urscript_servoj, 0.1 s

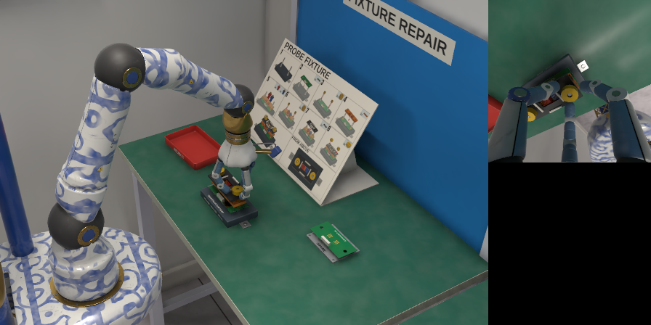R joints -17 19 -2 110 1 52 160, 461 116 93, -1 0 -100, -82 -57 0, 37, tips 0 -26 146, 23 13 147, -23 13 147. Torso joints 499. Base. Camera -8 -1093 1131, 30 75 -60, 93 -37 0
servoj([-0.3036, 0.3247, -0.0305, 1.9144, 0.0188, 0.9078, 2.8001])
rq_move(189)
set_thumb([0.000, -0.026, 0.146])
set_index([0.023, 0.013, 0.147])
set_middle([-0.023, 0.013, 0.147])
set_torso([0.499])
set_base([0.000, 0.000, 0.0000])

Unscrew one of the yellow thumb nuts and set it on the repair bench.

servoj([-0.3025, 0.3253, -0.0290, 1.9142, 0.0180, 0.9074, 2.7922])
rq_move(206)
set_thumb([0.000, -0.022, 0.147])
set_index([0.019, 0.011, 0.147])
set_middle([-0.018, 0.010, 0.147])
